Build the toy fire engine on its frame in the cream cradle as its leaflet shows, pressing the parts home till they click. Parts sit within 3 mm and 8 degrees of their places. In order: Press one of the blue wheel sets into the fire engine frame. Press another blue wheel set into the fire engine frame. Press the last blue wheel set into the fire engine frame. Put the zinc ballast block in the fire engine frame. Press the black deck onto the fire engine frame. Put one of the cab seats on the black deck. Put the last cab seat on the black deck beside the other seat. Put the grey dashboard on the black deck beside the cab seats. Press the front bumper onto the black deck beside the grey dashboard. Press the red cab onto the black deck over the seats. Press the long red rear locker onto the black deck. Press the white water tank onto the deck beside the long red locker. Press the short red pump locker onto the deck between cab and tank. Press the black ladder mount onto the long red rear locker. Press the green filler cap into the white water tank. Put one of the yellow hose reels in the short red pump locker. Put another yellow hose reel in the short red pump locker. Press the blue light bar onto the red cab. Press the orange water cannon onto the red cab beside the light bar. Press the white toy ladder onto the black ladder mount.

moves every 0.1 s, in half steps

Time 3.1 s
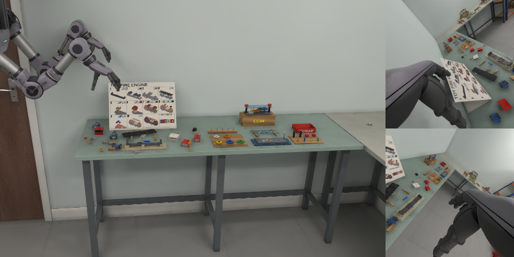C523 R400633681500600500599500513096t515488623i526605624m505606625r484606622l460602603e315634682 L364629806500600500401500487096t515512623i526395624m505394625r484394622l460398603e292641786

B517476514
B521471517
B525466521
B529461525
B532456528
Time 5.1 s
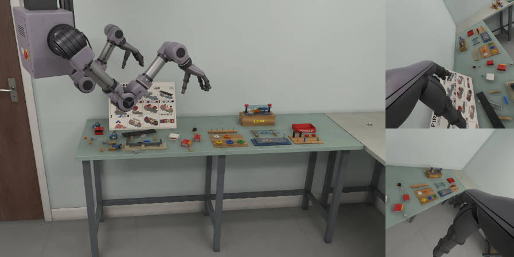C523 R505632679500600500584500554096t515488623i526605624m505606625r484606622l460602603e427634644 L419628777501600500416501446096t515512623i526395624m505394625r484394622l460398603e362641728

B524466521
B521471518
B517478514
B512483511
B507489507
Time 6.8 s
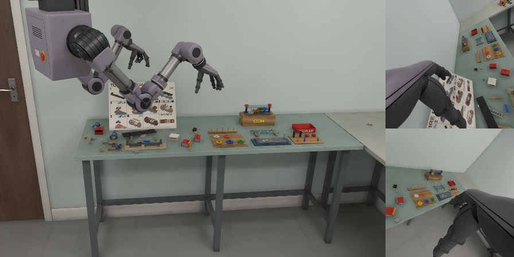C523 R521633683500600500580500560096t515488623i526605624m505606625r484606622l460602603e445634643 L428628775500600500420500440096t515512623i526395624m505394625r489452599l470445602e375641722

Lr500508471l503517458
Lr500502491
Lr500500495
R503506495 L494506502500498500500t500497501i500503501m500503500r500500496l500500498
R505518482498502499500 L479516506500492500500t500494501i499506501m500507500
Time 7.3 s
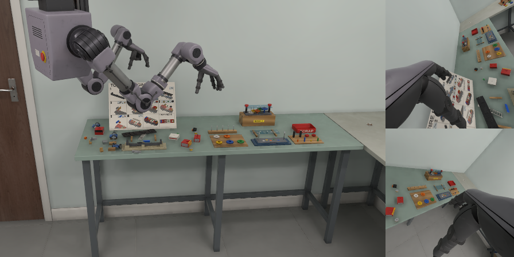C523 R521633682500600500580500560096t515488623i526605624m505606625r484606622l460602603e445635642 L427629776500600500420500439096t515511623i526396625m505395625r489460567l473462560e374641722

R507534465494504500500 L458532512500484500500t500491501i499509501m500510500
R510552447491506498500 L435548521500474500500t500489501i499510500m500511500
R511564430489508497500 L418562526500468500500t500489500i499510500m500511500
R510572418486508496500 L406570527500464500500t500489500i499510500m500511500
R508576410484508496500 L400574529500462500500t500489501i500505501m500506500r500500499l500500499
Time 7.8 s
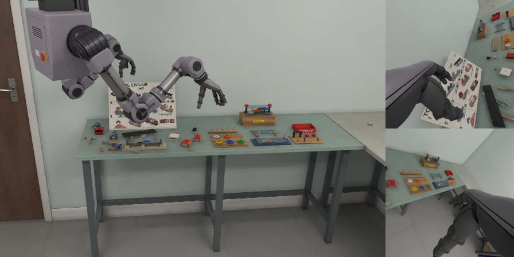C523 R524649665502599490584504555096t515488623i526605624m505606625r484606622l460602603e443642628 L408644782500600500439500420068t515495624i524412626m505412625r489460566l473462560e348648724

R506574407484508496500 L401576531500462500500t500499500i500499500m500501500r500499500l500500499
R503570403482506495500 L399576531501462502500t500499500i500501500m500501500l500501500
R499566402482504495500 L401574531501462502500i500501499l500500501
R497562401482502495500 L403572530500462500500i500502499m500502500
R494560398480500495500 L401574531502460499500t500492500i500503500m500505500r500501499l500499500
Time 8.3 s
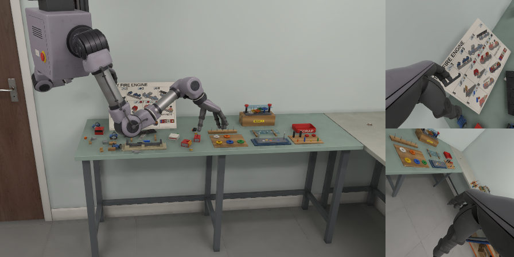C523 R524667638506596474586508550096t515488623i526605624m505606625r484606622l460602603e438649604 L381664790500600500471500404063t515492625i524413625m505414625r489459566l473462560e307640727

R489556397478500496500 L404578528502462499500t501473497i499512500m500514498r500500497l500500498
R487550396478498496500 L412584525500466500500t500499500i500502500m500501500r500501500l500500499
R484546394478496496500 L422592525500470500500t500508500i500498500m500496500r500500501
R481544391476494496500 L435604521500474500500l500500501
R479540390476490496500 L450614514500480500500m500496500
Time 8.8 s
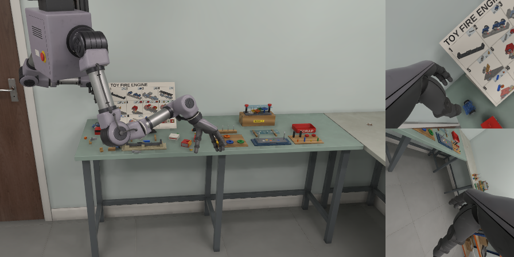C523 R521679612510590457585515550096t515488623i526605624m505606625r484606622l460602603e430647576 L361686796500600499497499400059t515489625i524416626m505416625r489460566l473462559e292632724

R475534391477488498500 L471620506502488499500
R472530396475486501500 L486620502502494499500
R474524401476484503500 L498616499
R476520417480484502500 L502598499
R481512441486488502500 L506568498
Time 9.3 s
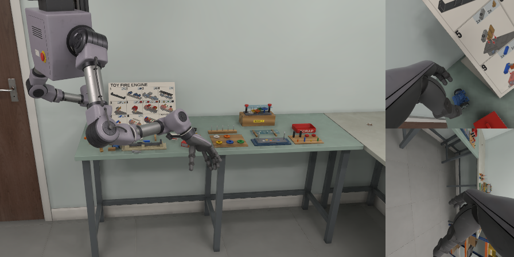C523 R514686583517578440577527558096t515488623i526605624m505606625r484606622l460602603e424633549 L356718797501600499503499400062t515492625i524415626m505415625r489460566l473462560e305644713

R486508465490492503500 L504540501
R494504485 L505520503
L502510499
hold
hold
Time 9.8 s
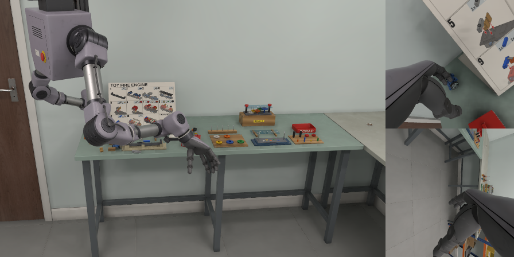C523 R512687580518576438575530559096t515488623i526605624m505606625r484606622l460602603e424629545 L357722797500600500503500400062t515492625i524415626m505415625r489460566l473462560e309646712

hold
hold
hold
L500490506501498496500
L498482515501494489500
L494482531502490479500
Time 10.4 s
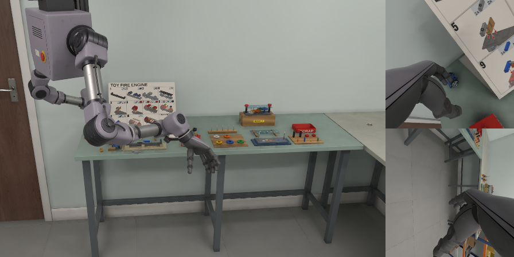C523 R512687580518576438575530559096t515488623i526605624m505606625r484606622l460602603e424629545 L357721798504600500505500400062t515492625i524415626m505415625r489460566l473462560e307645713

L491486542503486468500
L491492548504482462500
L492498546505482461500
L495506535504488472500
L497512518504494484500
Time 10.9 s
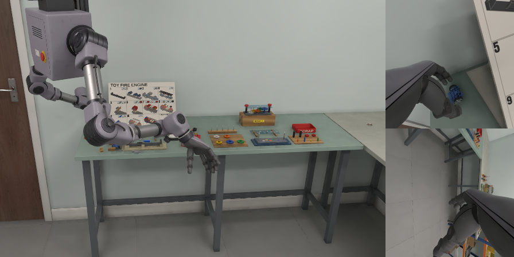C523 R512687580518576438575530559096t515488623i526605624m505606625r484606622l460602603e424629545 L356719810533594506518500402062t515492625i524415626m505415625r489460566l473462560e303641720

L500510508502496493500
L499506502501498496500
hold
hold
hold
hold
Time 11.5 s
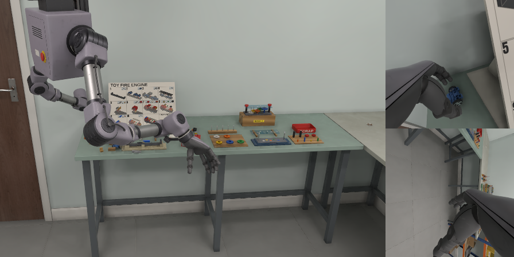C523 R512687580518576438575530559096t515488623i526605624m505606625r484606622l460602603e424629545 L356720811537593508520500402062t515492625i524415626m505415625r489460566l473462560e304641720

hold
L502510508501500496500
L502520516502498493500
L502530514502498493500
L500538508
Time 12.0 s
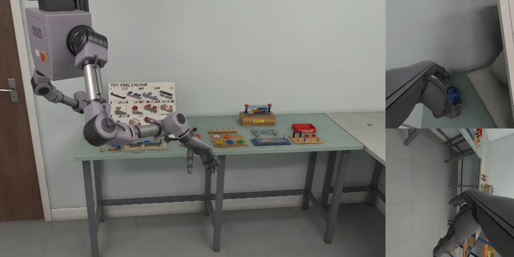C523 R512687580518576438575530559096t515488623i526605624m505606625r484606622l460602603e424629545 L356724813540591509520500402062t515492625i524415626m505415625r489460566l473462560e309643721

L501536502
L500526500
hold
L500504500
hold
